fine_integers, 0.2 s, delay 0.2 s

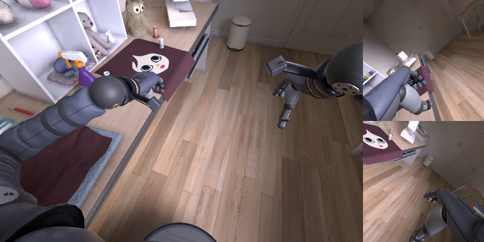R 495 -155 992, -1 0 -100, 100 0 -1, 96, tips 15 -12 123, 21 106 124, 4 106 125, -13 107 122, -28 104 102. L 518 211 921, 33 -5 -94, -93 15 -33, 40, tips 15 -19 125, 21 -74 125, 4 -74 125, -13 -75 121, -28 -77 109. Base. Head 15 52. Camera 126 19 1335, 59 16 -79, 26 -97 0
49478,-15487,99199,-22185,-22189,57,9600,1493,-1204,12306,2112,10564,12424,394,10632,12533,-1255,10668,12163,-2815,10435,10223,51809,21083,92141,-18777,22027,-3772,4040,1517,-1892,12477,2078,-7423,12548,354,-7441,12522,-1280,-7519,12149,-2760,-7728,10897,0,0,0,2602,9089

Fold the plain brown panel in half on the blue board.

49231,-15404,99387,-22209,-22209,10,9600,1492,-1200,12307,2112,10562,12425,393,10631,12533,-1256,10666,12164,-2815,10434,10224,51574,21153,92345,-18757,21999,-3808,4029,1530,-1894,12481,2075,-7426,12550,360,-7429,12444,-1283,-7522,12145,-2759,-7742,10891,912,40,820,2606,9091
